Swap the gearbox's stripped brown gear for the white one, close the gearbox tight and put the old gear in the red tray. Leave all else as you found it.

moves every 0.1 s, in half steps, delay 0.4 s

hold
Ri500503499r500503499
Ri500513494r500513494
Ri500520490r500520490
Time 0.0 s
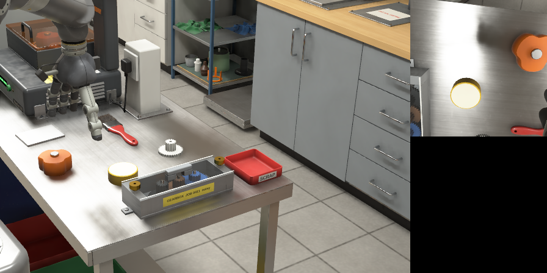C526 R428681638500600500440500580152t500408676i530590678m500590678r470590678e404579548

Ri500528482r500528482
Ri500522485r500522485
Ri500515489r500515489
Ri500507494r500507494
hold
Rt500501500m500499500
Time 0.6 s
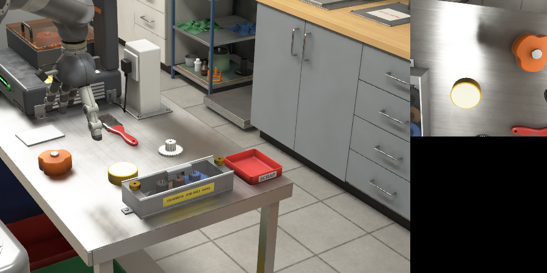C526 R428681638500600500440500580152t500407676i530614666m500590678r470614666e404579548

R512500500500510500500t500509500m500491500
R529500502500528500500t500512500m500488500
R549500503500546500500t500511500m500489500
R563502504500560500500t500509499m500490499
R571504503500568500500t500508499m500489499
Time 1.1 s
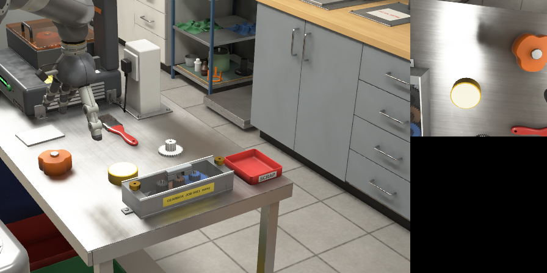C526 R428681638500600500440500580152t500407676i530621661m500590678r470621661e404579548

R573504504500570500500t500507500m500489500
R571504505500568500500t500506500m500488500
R571504503500568500500t500507500m500488500
R571506503502568498500t500508500m500488500
R571508505502568498500t500508500m500488500
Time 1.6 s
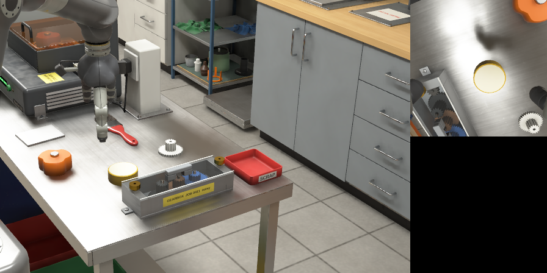C526 R444681639500600500489500599123t500424676i530620661m500570678r470620661e408581551

R569508505500568500500t500509499m500488500
R571508505500568500500t500509500m500488500
R571510505500568498500t500509500m500488500
R571510503500568498500t500510500m500488500
R569510505502566500500t500510500m500488500
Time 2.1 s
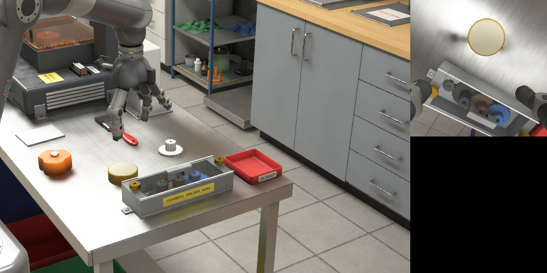C526 R464683640500600500552500585096t500433676i530620661m500553678r470620661e415585558

R571512505502566500500t500510500m500488500
R571514503500568498500t500511500m500494500
R569514505500568498500t500512500m500495500
R569514505502566498500t500512500m500496500
R571516503502566498500t500512500
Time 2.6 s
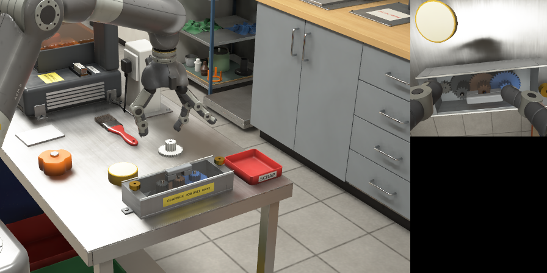C526 R481685641499600500591501541069t500445676i530620661m500537678r470620661e423591566

R569516503500566500500t500512500
R569518505500566500500t500504499m500494498
R569518505502566498500t500512496i500501499m500480493r500501499
R569518503502566498500t500503499i500505496m500498499r500505496
R559516504502558500500t500510498i500502498m500491497r500502498
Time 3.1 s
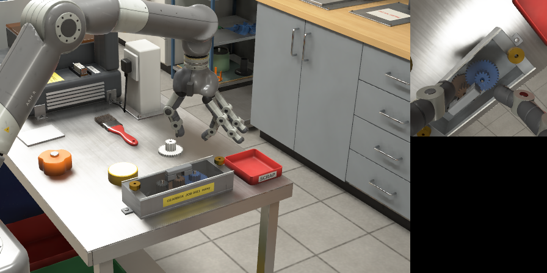C526 R503690642500600500596500471042t500462676i530620661m500527678r470620661e431601575

R549516503500546500500t500500502i500505496m500512504r500505496
R531510502500528498500i500505496r500505496
hold
R500498500
R500498500500500500500
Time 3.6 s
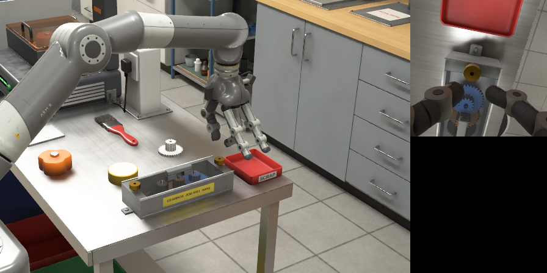C526 R521695643499600500563500422021t500472674i530620661m500517675r470620661e442616582

hold
hold
R494504501502522500500
R484514504502556500500
R478522505500580500500
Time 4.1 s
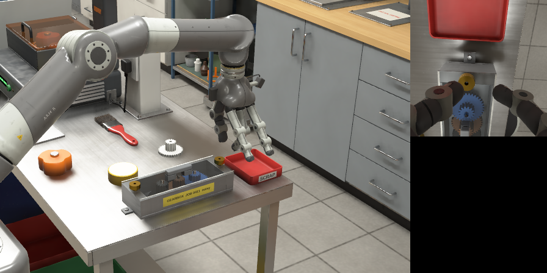C526 R523695643500600500556500417033t500470676i530625657m500527678r470625657e445620584

R479524507498590500500
R483528506500590500500
R488534504500582500500
R492532501500558500500
R498528500500526500500
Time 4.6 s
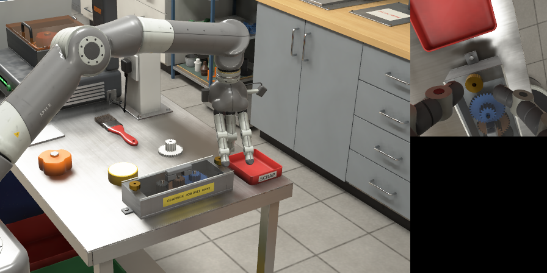C526 R520699644500600500513500401033t500470676i530625657m500527678r470625657e442618585

R500522500
R502516498
R500510500
R498504500
hold
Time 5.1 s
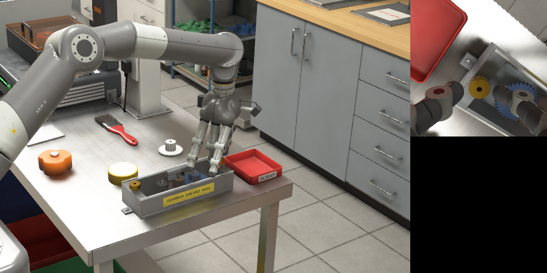C526 R518707645500600500461500408033t500470676i530625657m500527678r470625657e438620590

hold
R500502500
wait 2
R502500500t500509500m500492500
R502498500t500502499i500499501m500497499r500499501
R500498498t500507498i500496503m500490497r500496503
R500498500500498500500t500511496i500493506m500482494r500493506
Rt500515495i500493506m500478492r500493506
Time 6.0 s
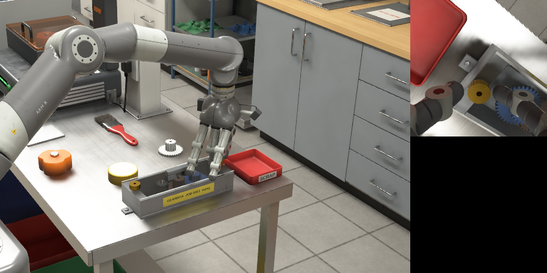C526 R518709645500600500462500408033t500470676i530625657m500527678r470625657e438621590

R500498500500494500500i500492506r500492506
R500498500500476498500t500514495i500492506m500478491r500492506
R500498500500454498500i500492506r500492506
R498498500500426500500i500492505r500492505
R500498500500404500500i500492505r500492505
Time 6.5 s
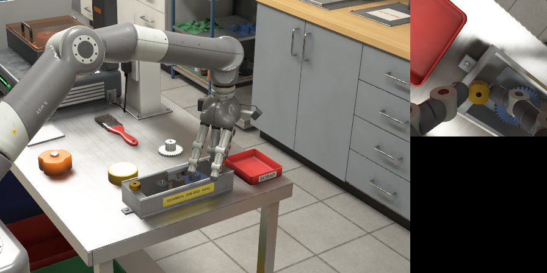C526 R518709645500600500462500407021t500477675i530619661m500521677r470619661e438621590

R500498500500396500500i500492505r500492505
R498498498500396500500i500492505r500492505
R500498498500394502500
R500498498500394502500
R500498498500396500500
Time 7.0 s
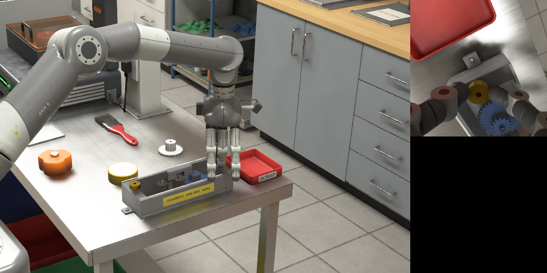C526 R518709645500600500506500400021t500477675i530608669m500521677r470608669e440619588

R500498498500394500500
R500498498500394500500
R502498498500394500500
R501498496500396500500
R502498498500396500500
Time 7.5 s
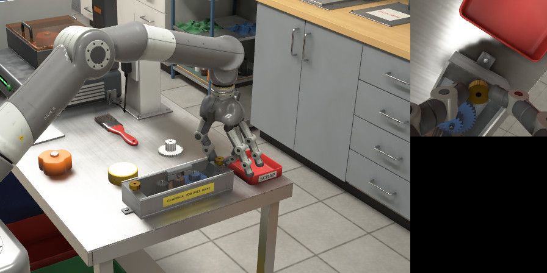C526 R518709645500600500592500461021t500477675i530599675m500521677r470599675e444618583

R502498498500396500500
R502498498500398500500
R502498498500400500500
R502498498500400500500
R504498497500400500500
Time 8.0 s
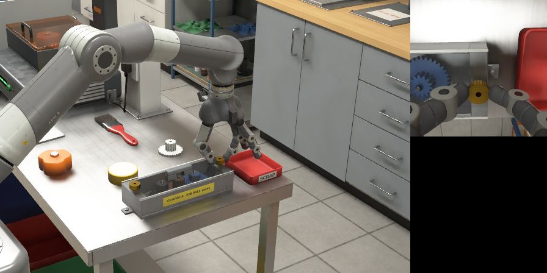C526 R517709645500600500587500549021t500477675i530599675m500521677r470599675e448617578

R504498497500400500500
R504498499500400500500
R502498500500400500500
R502496500500400500500
R502496500500400500500
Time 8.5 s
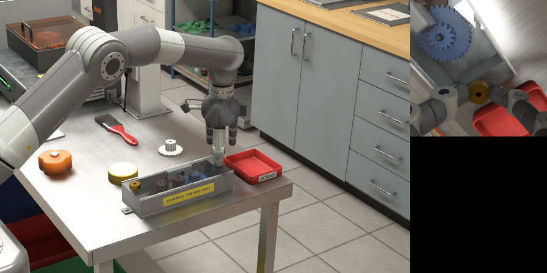C526 R517709645500600500498500600021t500477675i530599675m500521677r470599675e452617574

R502498500500400498500
R502496500500400498500
R502496502500418500500
R502498502500460500500
R500496500500490500500
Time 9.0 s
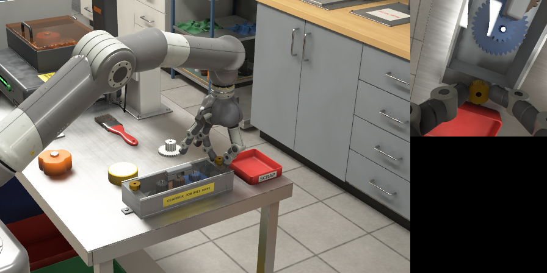C526 R517709645499600500417499555021t500477675i530599675m500521677r470599675e456618570

hold
hold
Rt500507498m500488496
R500498502500504500500t500501500m500499500
R500498502500508500500t500499500m500501500
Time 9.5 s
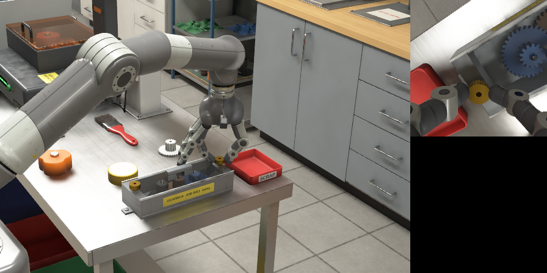C526 R517709645500600500400500501021t500477675i530599675m500521677r470599675e458619569

R500498500500516500500t500497500m500502500
R500498500500548500500
R500500500500582500500m500501499
R500502500500596500500i500502499r500502499
R498500500500600500500i500503498r500503498
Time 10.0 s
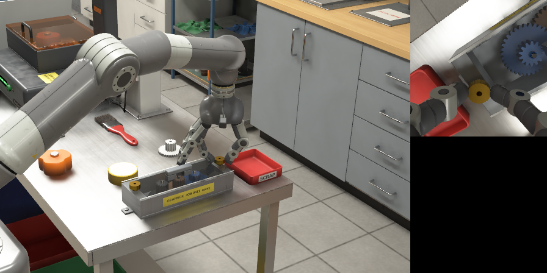C526 R518709645500600500400500506025t500476676i530599675m500524678r470599675e458619569

R500500498500600500500t500499500i500508495m500501500r500508495
R500500498500598500500t500498500i500514491m500501501r500514491
R500500498500600500500i500515490m500501501r500515490
R500498500500602500500i500515489m500501501r500515489
R500500500500604500500i500511491r500511491
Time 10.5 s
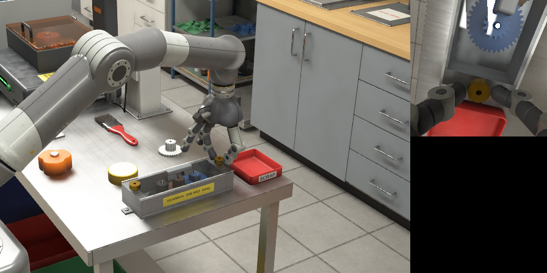C526 R517708645500600500435500576028t500474675i530601674m500525677r470601674e455618572

R498500500500604500500i500508493r500508493
R500500500500602500500
R500500500500602500500
R500500500500604500500i500501499r500501499
R500500500500604500500
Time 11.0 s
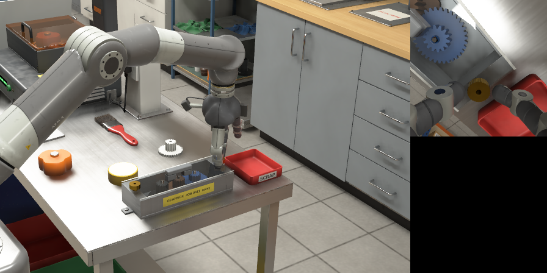C526 R518709645500600500527500596031t500472676i530621660m500526678r470621660e451617575

R498500500500604500500
R498500500500604500500
R500500498500604500500
R500500500500604500500
R500500500500604500500e489502512
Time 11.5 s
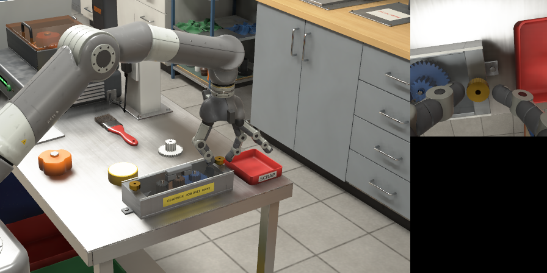C526 R518708645500600500596500529031t500472676i530624657m500526678r470624657e447617579

R500500500500602500500
R500498500500602500500
R500500500500604500500
R500500500500604498500
R500500500500604498500
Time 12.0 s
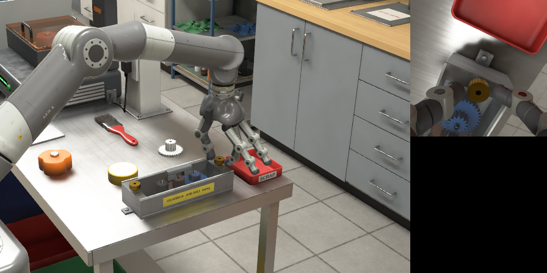C526 R517709645500600500576500435031t500472676i530624657m500526678r470624657e443618584

R500500500500604500500
R500500500500580500500
R502500500500536500500
hold
hold
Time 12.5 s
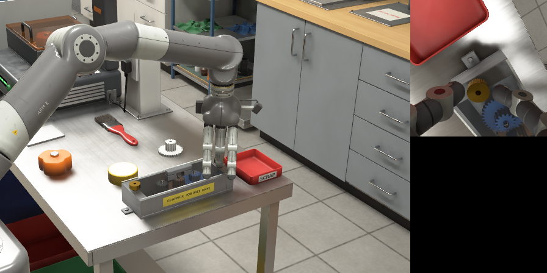C526 R517708645500600500487500401031t500472676i530624657m500526678r470624657e439619589

hold
Rt500508500m500495500
Rt500510500
Rt500504500m500495500
R500500498500498500500m500499500
R498500498500494500500t500503499i500499501m500494498r500499501
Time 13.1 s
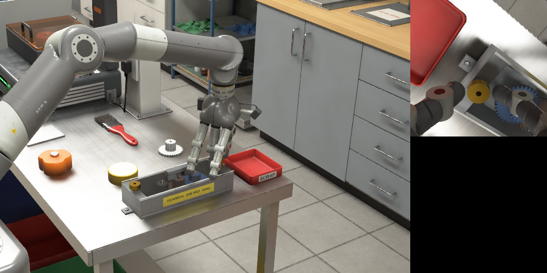C526 R518709645500600500462500408031t500472676i530624657m500526678r470624657e437620590

R500500500500486500500t500507497i500495504m500489496r500495504
R500500500500450500500t500510497i500493506m500486495r500493506
R500500500500414500500i500492506r500492506
R500498498500398500500t500509497i500492506r500492506
R500498498500396500500i500492506r500492506
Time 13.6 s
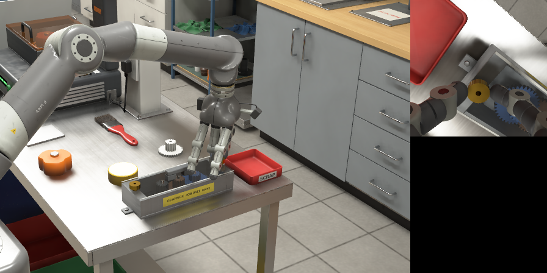C526 R518708645500600500464500407024t500475676i530624657m500523678r470624657e437620590

R500500498500396500500i500492505r500492505
R500500498500396500500i500492505r500492505
R500498498500396500500i500492505r500492505
R500498498500396500500i500492505r500492505
R500500498500396500500i500492504r500492504
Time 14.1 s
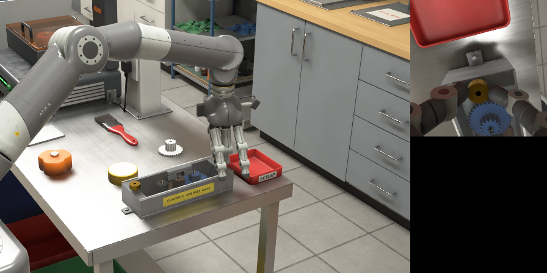C526 R518709645500600500538500407022t500476676i530614665m500521678r470614665e441618586

R500500498500396500500i500492504r500492504
R500498498500396500500i500493504r500493504
R500500498500398500500
R502500498500396500500
R502498498500396500500
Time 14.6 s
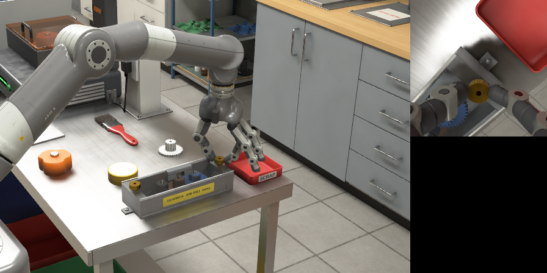C526 R517709645500600500598500482022t500476676i530602673m500522678r470602673e445617582

R502500498498396500500
R502500498498398500500
R502500498500396500500
R502500498500396500500
R502500500500396500500
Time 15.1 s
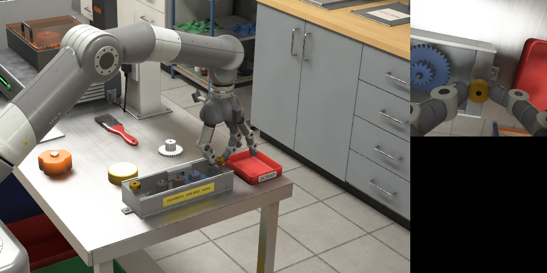C526 R517708645500600500575500566022t500476676i530595676m500522678r470595676e449616577

R502500500500398500500
R502500500500400500500
R500500500500402500500
R500500500500402500500
R500500500500400500500
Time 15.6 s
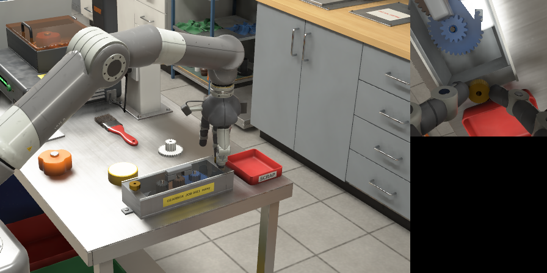C526 R517708645500600500485500599022t500477676i530595677m500522678r470595677e453617573

R502500500500400500500
R500500500500424500500
R500500500500464500500
hold
hold
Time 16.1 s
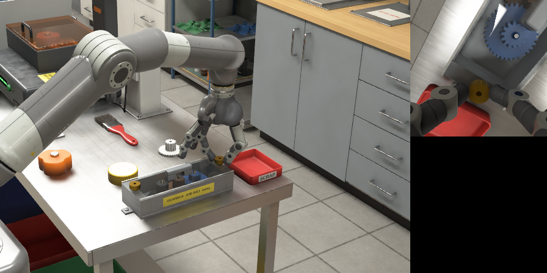C526 R517708645500600500411500545022t500477676i530595677m500522678r470595677e457618570

R500500500500502500500t500507498m500490497
R500500500500504500500t500502499m500497499
R500500500500506500500t500499500m500501500
R500500500500516500500t500498500m500502500
R500500500500548500500t500497500m500503500
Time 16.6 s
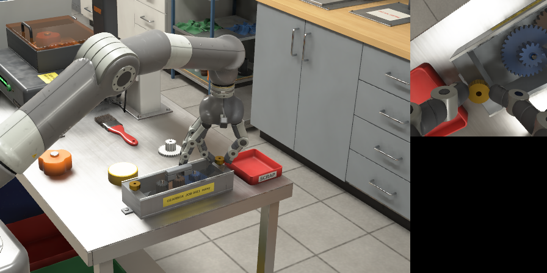C526 R517708645500600500400500501022t500477676i530595677m500522678r470595677e458619569

R500500500500582500500t500497500
R500500500500598500500t500497500i500505497r500505497
R498498500500600500500i500517491m500501500r500517491
R500498500500598500500i500520488r500520488
R500500500500598500500t500499500i500519487r500519487
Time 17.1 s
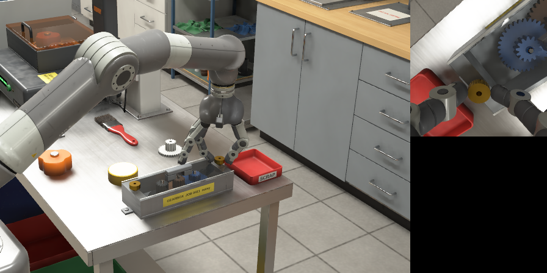C526 R518708645500600500402500520026t500475676i530595677m500524678r470595677e457619569

R500500500500600500500i500513490r500513490
R500500500500602500500i500510492r500510492
R500500498500604500500i500507495r500507495
R500500500500604500500
R500500500500604500500i500502498r500502498e491500509
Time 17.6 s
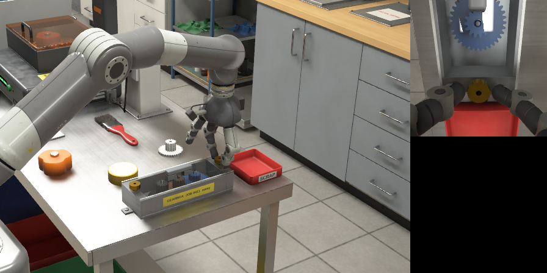C526 R517708645500600500450500587031t500472676i530611668m500526678r470611668e454617573

R498500500500604500500
R500500498500604500500
R500498500500604500500
R500500500500604500500
R500500500500602500500
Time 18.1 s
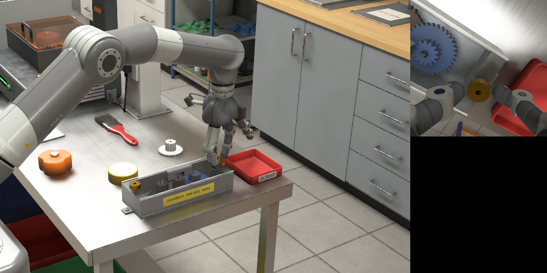C526 R518708645500600500554500584031t500471676i530624657m500526678r470624658e450617576

R500500500500602500500
R500500500500604500500
R500500500500604500500
R500500500500604500500
R500500500500604498500
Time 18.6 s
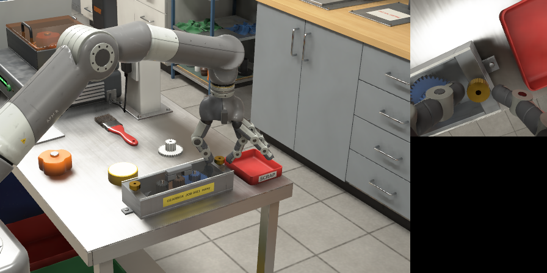C526 R517708645500600500600500500031t500471676i530624657m500526678r470624657e446617581

R498500500500604498500
R498498500500602500500
R500500500500602500500
R502500500500604500500
R500500500500580500500
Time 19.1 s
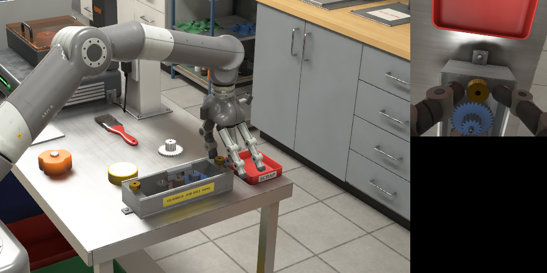C526 R518708645500600500562500421031t500471676i530625657m500526678r470624657e442618585

R500500500500536500500
R500500498500508500500
hold
hold
R500500500t500505500m500495500
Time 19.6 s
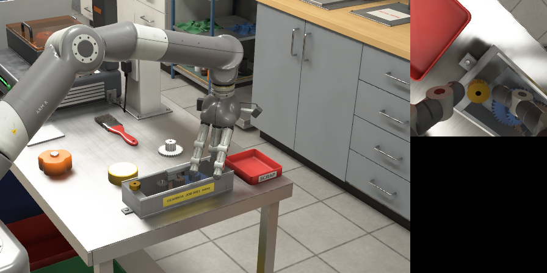C526 R518708645500600500469500405031t500471676i530625657m500526678r470625657e438620590

hold
R500500500500498500500t500505500m500495500
Rt500502500m500495500
R500500500500494500500t500503499i500499501m500495498r500499501
R500500500500484500500t500506498i500495504m500490496r500495504
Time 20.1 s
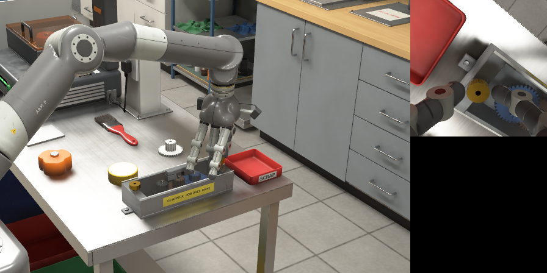C526 R517708645500600500461500408028t500473676i530625657m500524678r470625657e437620590

R500500500500450500500t500509497i500493506m500486495r500493506
R500500500500414500500i500492506m500487495r500492506
R500498500500398500500t500509497i500492506r500492506
R500498500500396500500i500492506r500492506
R500500500500396500500i500492505r500492505
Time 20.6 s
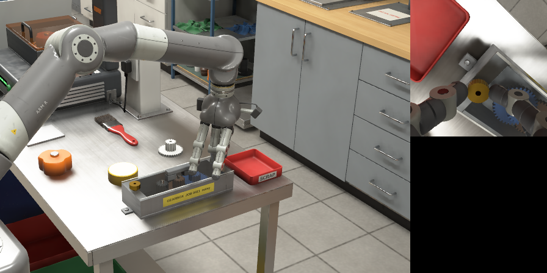C526 R517708645500600500467500406023t500475676i530623658m500522678r470623658e438620590

R500498500500396500500i500492505r500492505
R500498500500396500500i500492505r500492505
R500498498500396500500i500492505r500492505
R500498498500396500500i500492504r500492504
R500500498500396502500i500492504r500492504
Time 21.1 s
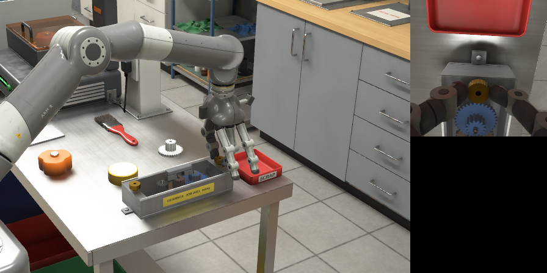C526 R518708645500600500563500423022t500476676i530610668m500521678r470610668e442618585

R500500498500396502500i500493504r500493504
R500498500500398500500
R500498498500396500500
R500500498500396500500
R500500498500396500500
